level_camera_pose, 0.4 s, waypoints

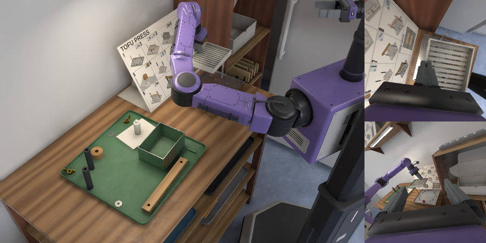R 530 677 1309, -99 7 15, 16 18 97, 94. L 67 838 1280, 20 92 33, 85 0 -53, 3. Base. Camera 1055, 0 70 71, 100 0 0
R633669577401507515516518597094 L517709570520592533585500447003 B500500500

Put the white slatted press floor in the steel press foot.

L520740576523592532581500442000
